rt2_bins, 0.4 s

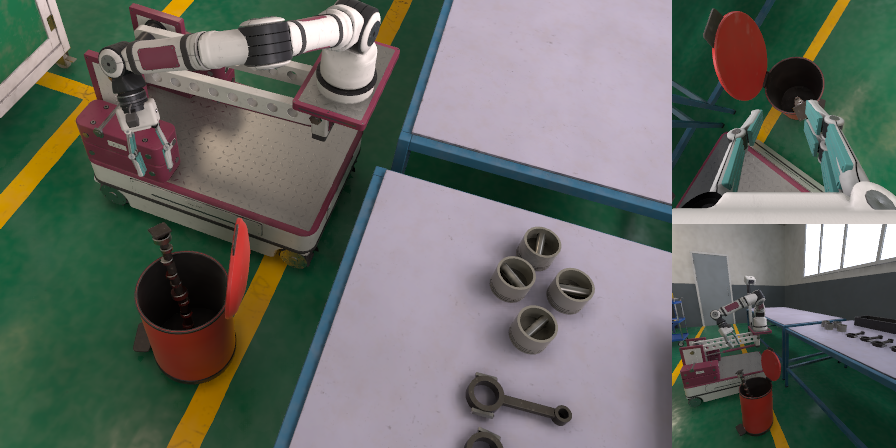R 57 -492 656, 41 -36 -84, -83 -52 -19, 54. Camera 698 -1299 1807, -13 57 -81, 94 34 9

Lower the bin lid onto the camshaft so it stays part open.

0 198 104 155 170 155 119 147
